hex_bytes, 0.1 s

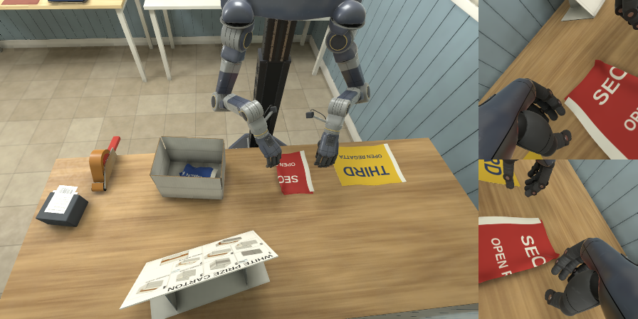R 158 825 540, 0 100 0, 71 0 -71, 23, tips 15 28 125, 21 66 125, 4 66 126, -13 66 122, -27 68 110. L 368 834 543, 0 100 -1, 21 1 98, 23, tips 15 -28 125, 21 -66 125, 4 -66 125, -13 -66 122, -28 -68 109. Base. Camera 1745, 3 84 54, 100 -3 0

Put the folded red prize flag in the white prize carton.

800800800800800800C1E80080080080080080080080080080080080080080080080D7FF8058088027DEB888048218087FF7D18057FE7DE7FF8007DA8007FB7E37FC800800800
